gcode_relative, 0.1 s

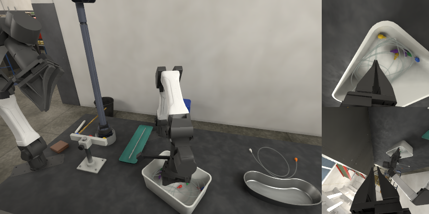R 280 -145 375, 65 39 -65, -76 38 -53, 11. L 390 167 43, 7 -6 -100, -77 63 -9, 1. Camera 777 -7 602, -81 33 -49, 38 92 0

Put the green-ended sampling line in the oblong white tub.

T2 G91 G1 X-3.3 Y-1.6 Z-1.0 A0.3 B-0.1 C-3.9 S0.0
